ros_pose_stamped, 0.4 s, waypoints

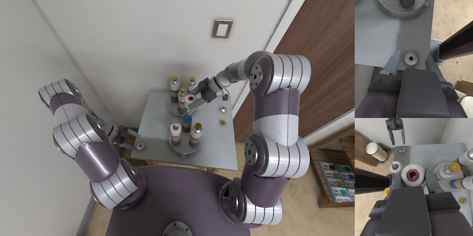R 462 -3 300, -13 69 -71, 98 17 -1, 58. L 311 281 78, 0 -70 -71, -100 0 -1, 68. Base. Camera 12 10 837, 54 6 -84, 12 -99 0
right_pose: {position: {x: 0.4621, y: -0.0034, z: 0.3001}, orientation: {x: -0.596, y: -0.707, z: -0.243, w: 0.294}}
right_gripper: {position: 0.0575}
left_pose: {position: {x: 0.3114, y: 0.2812, z: 0.0781}, orientation: {x: 0.652, y: -0.657, z: 0.271, w: 0.266}}
left_gripper: {position: 0.0681}
base: {forward: 0.0000, left: 0.0000, turn_left: 0.000}

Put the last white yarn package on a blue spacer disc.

right_pose: {position: {x: 0.4556, y: 0.0014, z: 0.2449}, orientation: {x: -0.593, y: -0.709, z: -0.241, w: 0.295}}
right_gripper: {position: 0.0516}
left_pose: {position: {x: 0.3113, y: 0.2800, z: 0.0781}, orientation: {x: 0.652, y: -0.656, z: 0.271, w: 0.267}}
base: {forward: 0.0001, left: 0.0001, turn_left: 0.000}
